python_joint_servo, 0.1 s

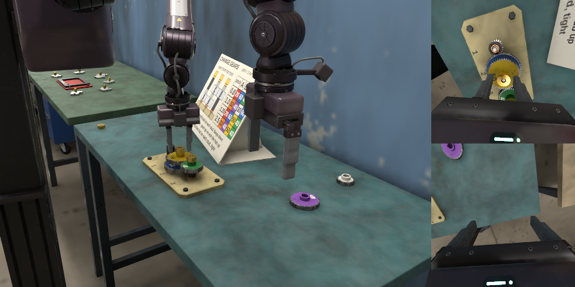R joints 9 112 -25 122 -65 11 117, 330 -438 1090, 0 0 -100, 0 -100 0, 110. L joints 100 -2 -131 113 -48 -5 -81, 300 2 942, 0 0 -100, 99 -17 0, 41. Torso joints 880. Base. Camera 15 -965 1362, 35 86 -38, 93 -38 0
right.servo_j([0.156, 1.959, -0.442, 2.126, -1.139, 0.186, 2.051])
right.gripper.move(0.110)
left.servo_j([1.744, -0.028, -2.292, 1.966, -0.836, -0.096, -1.418])
left.gripper.move(0.041)
torso.move(0.880)
base.move(0.000, 0.000, 0.000)

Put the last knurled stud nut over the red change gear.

right.servo_j([0.156, 1.959, -0.443, 2.127, -1.138, 0.186, 2.051])
left.servo_j([1.775, 0.000, -2.274, 2.000, -0.843, -0.085, -1.407])
